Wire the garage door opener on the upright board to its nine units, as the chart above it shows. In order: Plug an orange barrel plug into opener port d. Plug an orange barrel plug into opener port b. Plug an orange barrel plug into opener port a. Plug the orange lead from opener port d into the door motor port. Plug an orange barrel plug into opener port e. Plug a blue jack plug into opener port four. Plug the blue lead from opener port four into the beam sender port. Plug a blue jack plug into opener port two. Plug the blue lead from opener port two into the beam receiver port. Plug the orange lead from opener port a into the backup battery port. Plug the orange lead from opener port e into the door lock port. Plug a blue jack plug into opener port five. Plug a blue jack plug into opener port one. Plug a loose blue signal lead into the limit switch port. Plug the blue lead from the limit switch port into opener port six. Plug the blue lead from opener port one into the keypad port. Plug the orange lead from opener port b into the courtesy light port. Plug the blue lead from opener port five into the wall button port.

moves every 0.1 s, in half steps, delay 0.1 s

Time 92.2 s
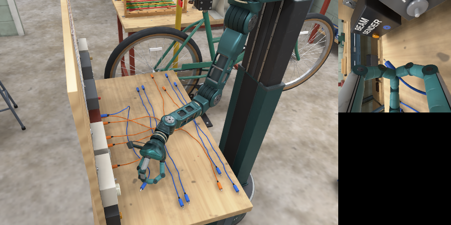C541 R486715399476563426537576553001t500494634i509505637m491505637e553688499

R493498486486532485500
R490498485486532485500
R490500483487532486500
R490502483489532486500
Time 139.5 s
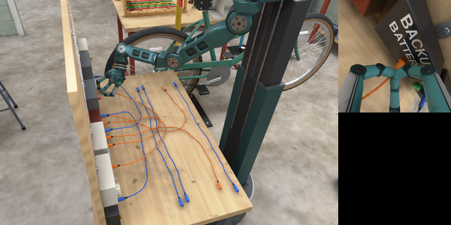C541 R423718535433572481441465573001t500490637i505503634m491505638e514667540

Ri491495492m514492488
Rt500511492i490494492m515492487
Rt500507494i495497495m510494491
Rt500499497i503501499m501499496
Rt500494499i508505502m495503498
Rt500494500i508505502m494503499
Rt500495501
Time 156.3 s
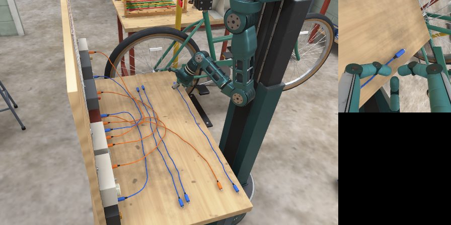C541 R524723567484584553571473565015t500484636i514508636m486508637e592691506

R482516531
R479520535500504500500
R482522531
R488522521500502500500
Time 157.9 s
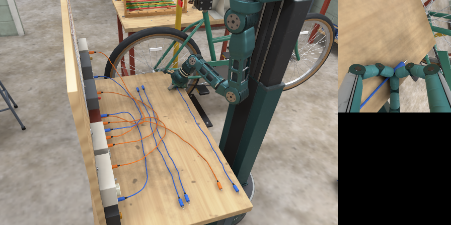C541 R519732575486584553573473562005t500489636i509505634m490506637e586693510

R501492497
R500482496t500504497i499499501m506496496
R503474492i498499500m506496495
R503466488t500505497i495497497m508496495
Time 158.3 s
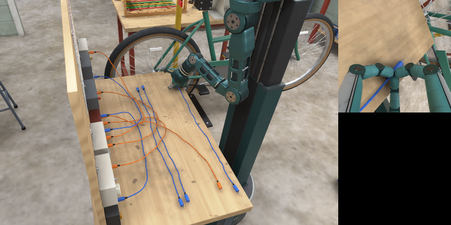C541 R519730575486584553573473562005t500489636i509505635m491505637e586693510

R504464485t500506497i494496496m508495494
R503468488t500507496i493496495m509495493
R502476490i496498498m508495494
R500486496t500507496i495497497m510494493
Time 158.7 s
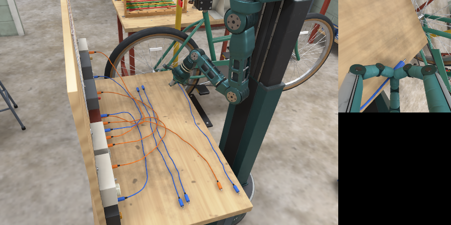C541 R520722572486584553573473562001t500490636i506503633m491505637e586693511

hold
Rt500507495
hold
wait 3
R484492494500492500500
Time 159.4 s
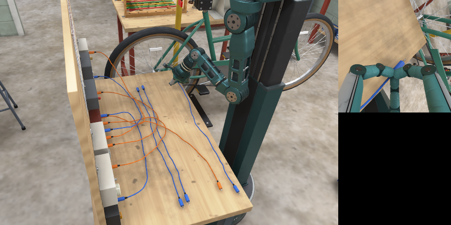C541 R520721571486584553573473562001t500490636i506503634m491505637e586693511

R466484490499482503500
R445482482499474503500
R431486476499468503500
R425490469499464503500
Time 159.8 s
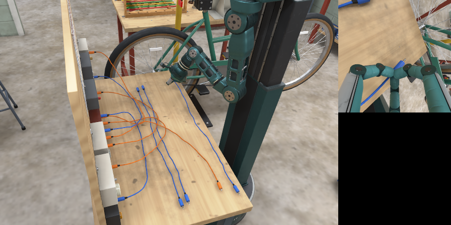C541 R513719569479584551566474571001t500490637i506503634m491505637e583694515

R425492465497462504500
R427490460498462505500
R428490457498462505500t500509494i493496495m512493491
R430490452498462505500t500508495i495497496m510494492
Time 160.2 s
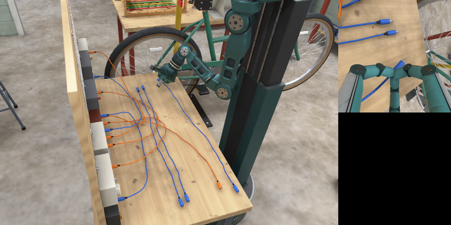C541 R496717561464583542544475586001t500490637i506503634m491505637e575694521

R433490448498462505500t500509494i493496495m512493491
R434488445498462505500t500508495i494497496m511494492
R436488442498462505500t500509494i493496495m512493491
R438486437498462505500t500508494i494497495m511494491
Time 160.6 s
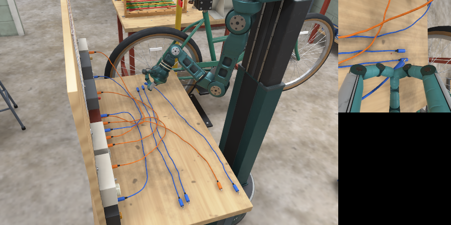C541 R481714549451582529519477596001t500490637i505503634m491505637e566694525

R441484433497464508500
R445484431497464508500t500509493i493496494m512493490
R446484426496462506500t500508494i494497495m511494491
R449482422496462506500t500509493i493496494m512493490
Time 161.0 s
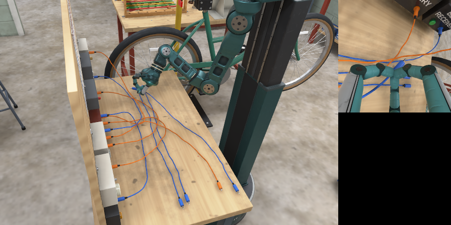C541 R468711534441580513492478597001t500490637i505503634m491505638e556692527

R453480421497464508500t500510493i492495494m514492489
R456478417495464509500i493496494m512493490
R457478412495464507500t500508494i494497495m511494491
R459478411495464507500t500509493i493496494m512493490
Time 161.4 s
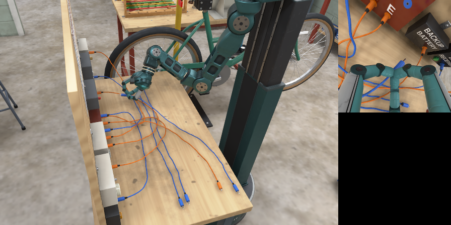C541 R457707515436576494467480592001t500490637i505503634m491505638e546689526

R464478411495464507500t500509494i493496495m512493491
R469480422495470507500t500510493i492496494m513492489
R471486436496478506500t500509494i493496495m512493491
R476492456497484504500i494497495m511493491
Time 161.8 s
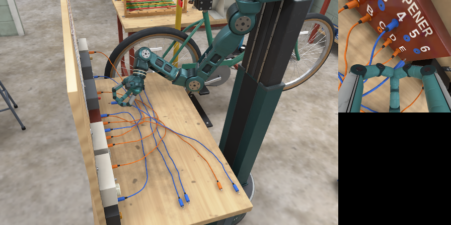C541 R449702495436573475446480582001t500490637i505503634m491505638e536685523

R482496473496490502500
R490498489
R496500497
hold
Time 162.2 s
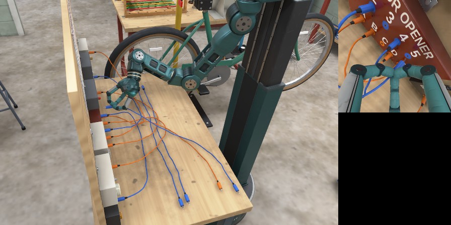C541 R445701488437571468439481577001t500490637i505503634m491505638e532683521

hold
R492500497501500497500
R482500495503500496500
R483504497501500497500
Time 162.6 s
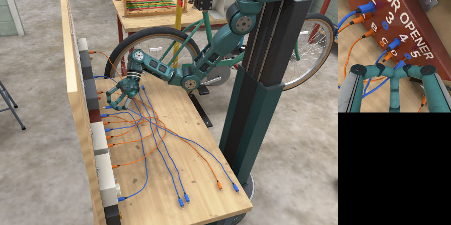C541 R444701488438571468439481577001t500490637i505503634m491505638e531682521

R489508501
R493508503
R493506503
R492504502
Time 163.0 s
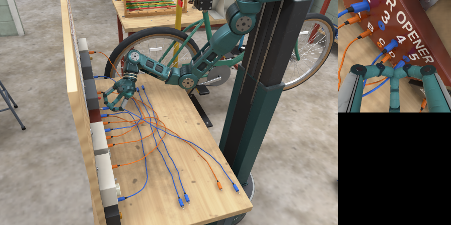C541 R441703488438572468439482577001t500490637i505503634m491505638e528681521

R489502496
R484498494
R479494493i493496495
R473496491t500510493i492495494m513492489
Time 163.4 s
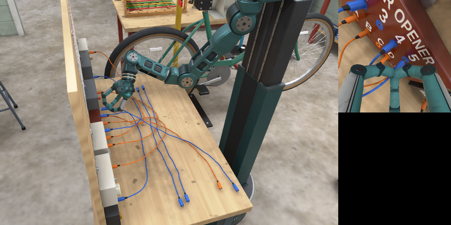C541 R440703488439572468439482577001t500490637i505503634m491505638e527679520

R471498492t500511492i491495493m515492488
R474498492
hold
R490500498
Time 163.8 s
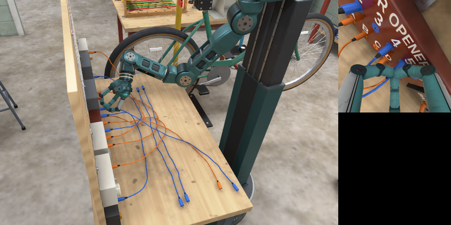C541 R438703487439573468439482577001t500490637i505503634m491505638e524678520

R497500499
R505500502
R510500502
R511500504t500510493i492495494m513492489
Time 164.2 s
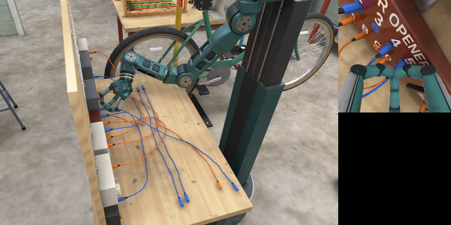C541 R438703487438572469439482577001t500490637i505503634m491505638e525679520

Rt500511492i491495493m515492488
Rt500512491i490494491m515491487
hold
Ri490494491
Rt500507493i494497494m511494490
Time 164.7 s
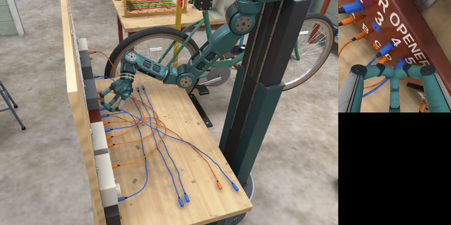C541 R438703487438572469439481577000t500490638i505503635m492505638e526679520

Rt500500497i502501499m502499495
Rt500494499i508505501m495503498
R507500501t500493499i508505502m494503499
Rm494504500
Rt500498500m497502500
